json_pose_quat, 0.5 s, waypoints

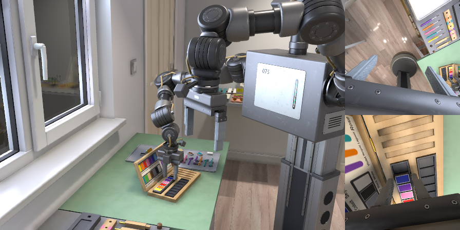R 341 -381 43, 0 0 -100, -52 85 0, 41. L 598 177 457, 0 0 -100, 0 -100 0, 110. Base. Camera 1089 809 756, -51 -81 -29, -85 53 2
{"right": {"position": [0.341, -0.381, 0.043], "rotation": [0.000, 0.270, -0.963, -0.002], "gripper": 0.041}, "left": {"position": [0.598, 0.177, 0.457], "rotation": [0.000, -1.000, 0.000, 0.000], "gripper": 0.110}, "base": [0.000, 0.000, 0.000]}

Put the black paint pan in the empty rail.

{"right": {"position": [0.272, -0.419, 0.070], "rotation": [0.000, 0.285, -0.958, -0.001]}}
